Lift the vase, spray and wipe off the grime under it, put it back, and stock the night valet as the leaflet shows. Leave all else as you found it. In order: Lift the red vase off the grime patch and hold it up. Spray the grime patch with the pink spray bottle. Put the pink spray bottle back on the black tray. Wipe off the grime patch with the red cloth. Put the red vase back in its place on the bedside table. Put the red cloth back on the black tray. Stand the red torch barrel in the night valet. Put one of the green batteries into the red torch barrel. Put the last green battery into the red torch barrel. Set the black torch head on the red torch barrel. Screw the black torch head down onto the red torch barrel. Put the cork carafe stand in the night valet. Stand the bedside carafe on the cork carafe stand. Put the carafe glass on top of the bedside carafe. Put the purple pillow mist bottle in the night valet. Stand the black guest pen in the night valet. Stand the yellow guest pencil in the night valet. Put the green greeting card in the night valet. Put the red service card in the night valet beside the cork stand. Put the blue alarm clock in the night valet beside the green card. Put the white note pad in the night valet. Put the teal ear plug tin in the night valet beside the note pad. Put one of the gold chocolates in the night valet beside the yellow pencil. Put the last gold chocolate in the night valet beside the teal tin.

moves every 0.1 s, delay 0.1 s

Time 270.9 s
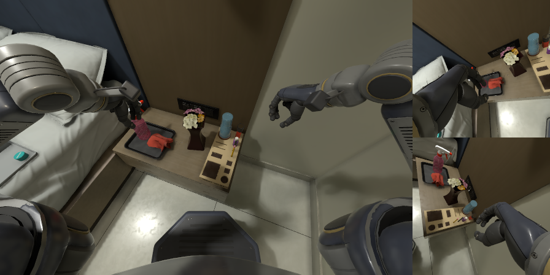C554 R547580326500600500458500591017t515531624i524563626m507563625r490540566l478539559e615572270 L440580326500600500500500400019t515470624i524436625m506436625r490460566l479461560e371554272 E500554

B507520522
B510529531
B512537539
B514544546
B515549552
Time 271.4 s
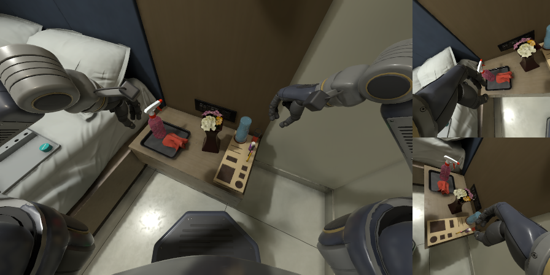C554 R547580326500600500457500590017t515531624i524563626m507563625r490540566l478539559e615572270 L440580326499600500500500400019t515470624i524436625m506436625r490460566l479461560e370554272 E500554

B517554558
B518559562
B518562566
B519564568
B519565569
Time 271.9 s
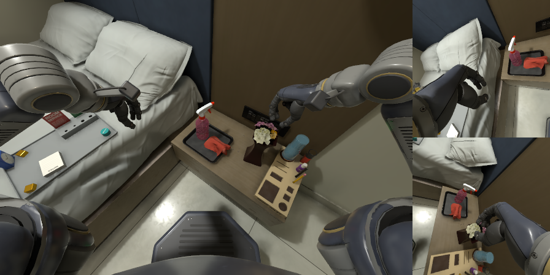C554 R547580326500600500457500590017t515531624i524563626m507563625r490540566l478539559e615572270 L440580326500600500500500400019t515470624i524436625m506436625r490460566l479461560e370554271 E500554

R500499499500501500500 B519565568
B519563567
L500499499 B518560564
B517557560
B516552555
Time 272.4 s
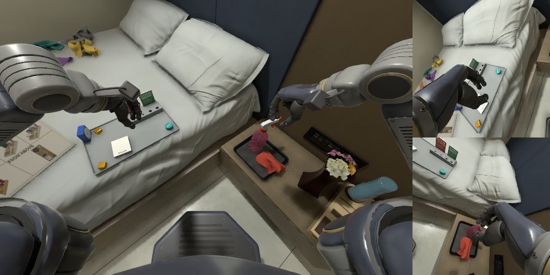C554 R548580326500600500458500591017t515531624i524563626m507563625r490540566l478539559e616572269 L441580326500600500500500400019t515470624i524436625m506436625r490460566l479461560e371554271 E500554

B514546550
B512540543
L502499498500500500500 B511533535
L501499499 B509525527
B506516518
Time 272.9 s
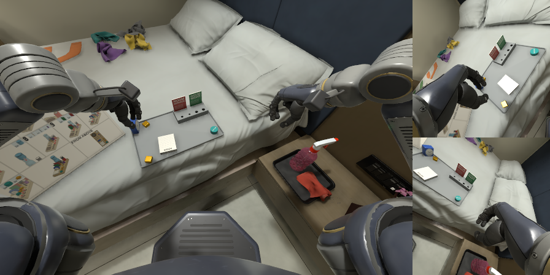C554 R548580326500600500458500591017t515531624i524563626m507563625r490540566l478539559e616572270 L441580326500600500500500400019t515470624i524436625m506436625r490460566l479461560e371554272 E500554

L502499499 B503508509
hold
hold
hold
hold
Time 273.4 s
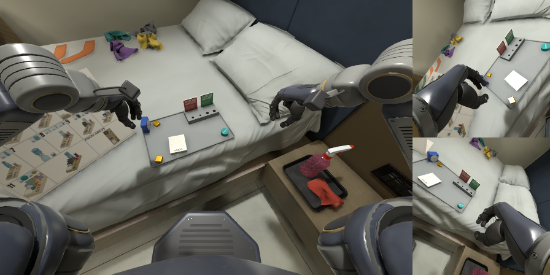C554 R548580326500600500458500591017t515531624i524563626m507563625r490540566l478539559e615572270 L441580326500600500500500400019t515470624i524436625m506436625r490460566l479461560e371554272 E500554

Rt500499501i500501500m499501501 L501501502
L513506516501497500500
Rt500499500 L525511531501494500500
L530514538501494500500
L530514539501494500500e529493543
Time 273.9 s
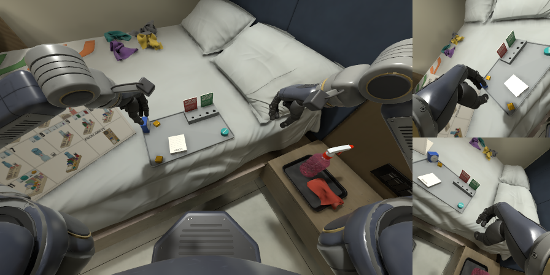C554 R548580326500600500458500591019t515530625i524564626m506564626r490540566l478539559e615572270 L446583333500600500504500400019t515470624i524436625m506436625r490460566l479461560e375552281 E500554

L530513538502493500500
L530513538502493501500
L530514539502493500500
L529514539502493500500e535504530
L529514538502494500500e538502527
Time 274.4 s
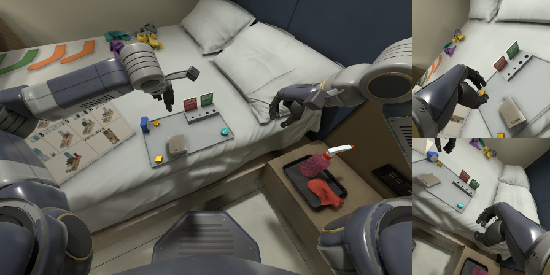C554 R547580326500600500458500591019t515530624i524564626m506564626r490540566l478539559e615572270 L463591355499600502517502401019t515470624i524436625m506436625r490460566l479461560e393551303 E500554

L530514538502494500500e541504525
L530514538502493500500e542505522
L529514539502493500500
L529514539502493500500
L529514538502494500500
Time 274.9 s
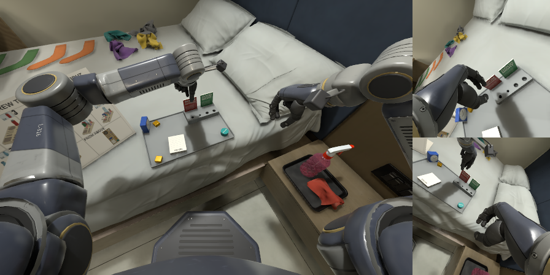C554 R547580326500600500458500591019t515530624i524564626m506564626r490540566l478539559e615571270 L479599377498600504529505404019t515470624i524436625m506436625r490460566l479461560e416553316 E500554

L529514538502494500500
L527513536502494499500e554504507
L518508524501496499500e538501502
L507502510501498499500
hold
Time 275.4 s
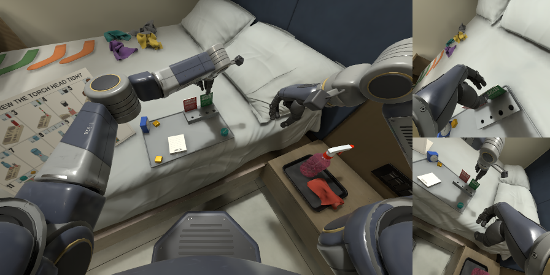C554 R547580326500600500458500591019t515530624i524564626m506564626r490540566l478539559e615572270 L494606396497600505539506408019t515470624i524436625m506436625r490460566l479461560e442556320 E500554

L499500500501500500500
hold
hold
hold
hold
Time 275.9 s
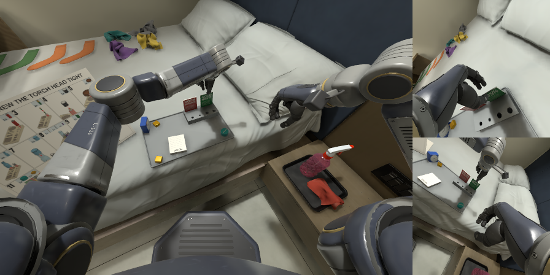C554 R547580326500600500458500591019t515530624i524564626m506564626r490540566l478539559e615572270 L494606397497600506539507408019t515470624i524436625m506436625r490460566l479461560e443557320 E500554

hold
L499506499
L499513498
L499516498
L499514499
L499508500
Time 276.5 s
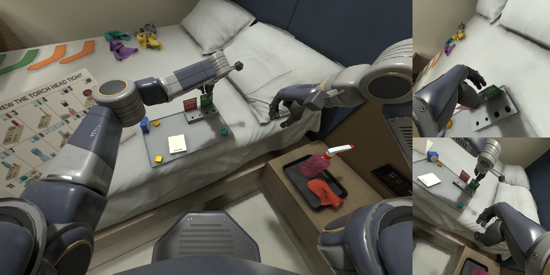C554 R547580326500600500458500591019t515530624i524564626m506564626r490540566l478539559e615572270 L494612396497600506539507408019t515470624i524436625m506436625r490460566l479461560e443559320 E500554

L499504499
hold
L499500499
Lt500497500i500505500m500504500
Lt500496500m500505500
Li500506500m500505500
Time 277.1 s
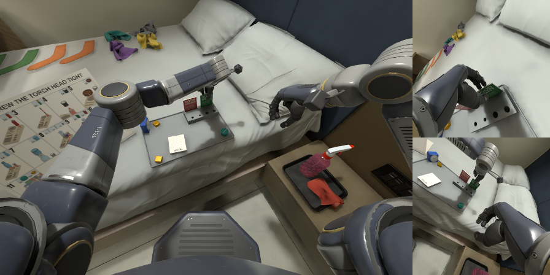C554 R547580326500600500458500591019t515530624i524564626m506564626r490540566l478539559e615572270 L494614396497600506539507408017t515469624i524437626m506437625r490460566l479461560e443561320 E500554

Lt500497500i500506500m500505500
Lt500497500i500506500m500505500
Lt500497501i500506500m500505500
Lt500497501i499505500m500505500
Lt500496500m500504500
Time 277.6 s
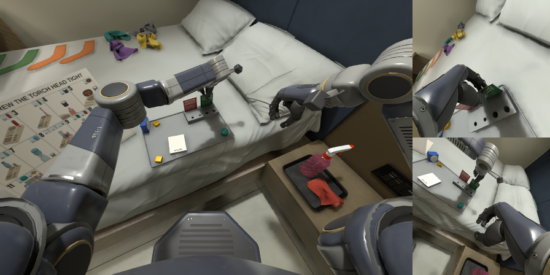C554 R547580326500600500458500591019t515530624i524564626m506564626r490540566l478539559e615572270 L494614396497600506539507408003t515464624i524446626m506445625r490460566l479461560e443561320 E500554

Lm500501499
Lt500493497i499505498m500502498r500500499l500500499
Lt501488495i499507497m500504497r500500497l500500497
Lt501484494i498508496m500507496
Lt501485495i498508497m499506497r500500497
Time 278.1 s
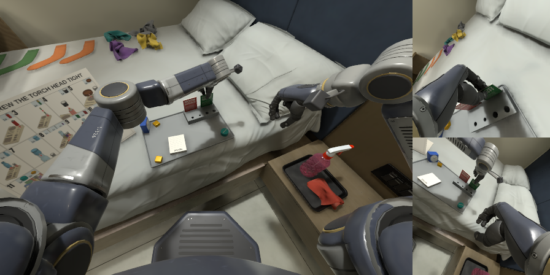C554 R547580326500600500458500591019t515530624i524564626m506564626r490540566l478539559e615572270 L494614396497600506539507408000t515462624i524449626m506448625r490460565l479461559e443561320 E500554

Lr500500497l501500498
Ll501499498
Lr500500497l501499498
Lr500500497l500500498
L499497499
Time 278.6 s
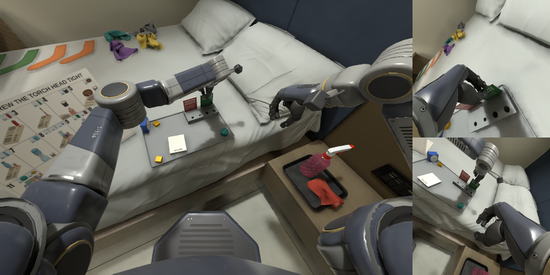C554 R547580326500600500458500591019t515530624i524564626m506564626r490540566l478539559e615572270 L494614396497600506539507408000t515462624i524449626m505448625r491460560l479460555e443561320 E500554

L499488499r499499497l500500498
L499477499
L500464499
L499454499r500499499l500499499e502476500
L499450499e503474499
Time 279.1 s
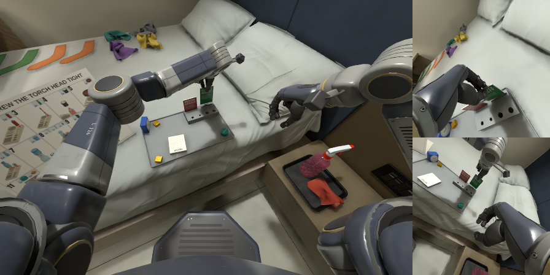C554 R547580326500600500458500591019t515530624i524564626m506564626r490540566l478539559e615572270 L494602396497600506539507408000t515462624i524449626m505448625r490459557l479460552e442557320 E500554

R497500501 L496451496e499476498
R485504514499500503500 L487464483500502500500r500499499l500499499e479483498
R471508527498500506500 L477478470500505500500e457490496
R464510533498500507500 L470490464500506499500e450496494
R464510533498500508500 L468496460500506499500e449500490
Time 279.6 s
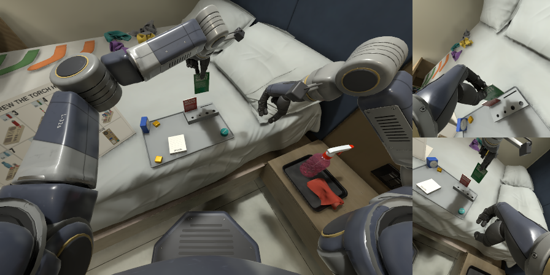C554 R539583334494600497458500591019t515530624i524564626m506564626r490540566l478539559e612572276 L487583388498600507535508407000t515462624i524449626m505448625r490458556l478458551e433545319 E500554

R465509533498500508500 L469498458499506500500e451500486
R466509533499501508500 L469498458499506500500
R466510533499501508500 L468499459499506500500
R465511533498500508500 L469499459499506500500
R465510534499500508500 L469499458499506500500e459502474
